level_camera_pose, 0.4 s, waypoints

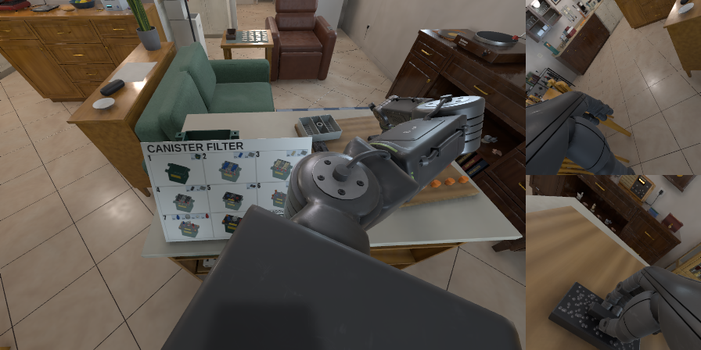R 490 529 590, -2 99 10, 98 0 18, 7, tips 12 29 104, 21 48 106, 5 49 105, -8 34 52, -17 33 47. L -523 159 -83, 0 100 0, 89 0 -45, 81, tips 13 10 103, 18 -89 104, 3 -90 105, -11 -90 102, -24 -88 86. Base. Head -63 52. Camera 1404, 0 78 62, 100 0 0
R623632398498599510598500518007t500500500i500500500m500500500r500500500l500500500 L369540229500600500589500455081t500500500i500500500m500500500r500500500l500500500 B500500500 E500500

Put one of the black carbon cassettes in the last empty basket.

R619620400497599511598502518000t503519492i498490496m500492496r500500497l500500497 E501500
